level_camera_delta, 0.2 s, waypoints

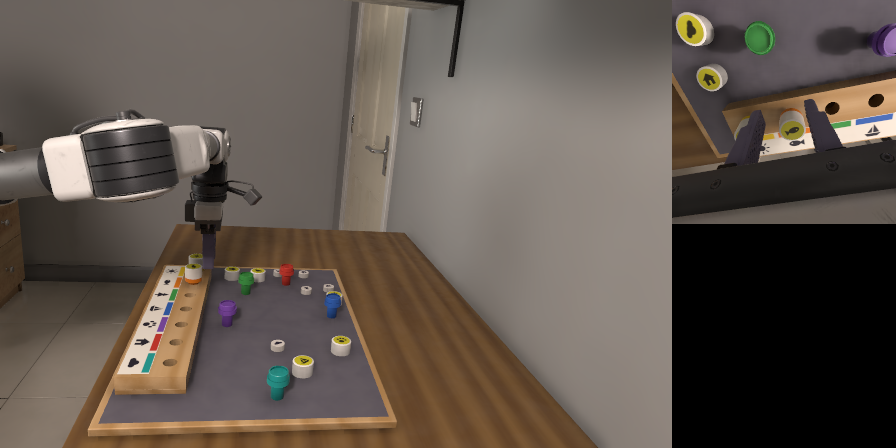R -220 366 946, 0 100 0, 17 0 -99, 45. Base. Camera 459, 2 28 96, 100 -9 0

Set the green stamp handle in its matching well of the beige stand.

R542506513500500500500 B500500500
